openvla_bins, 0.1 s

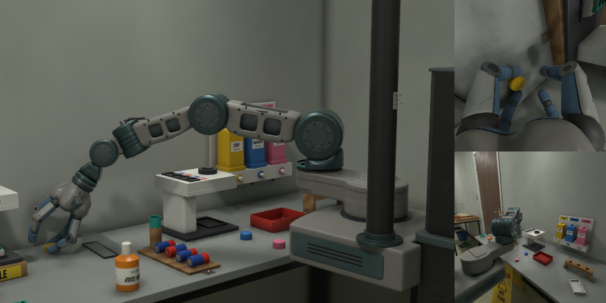R -455 217 1730, -58 82 -1, -72 -50 47, 55, tips 0 -37 158, 38 0 158, 0 37 158, -38 0 158. Base. Camera 528, -1 -99 -16

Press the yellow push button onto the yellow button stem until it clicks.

128 128 128 128 128 128 53 128 132 128 125 128 128 128 124 128 131 128 128 128 128 128
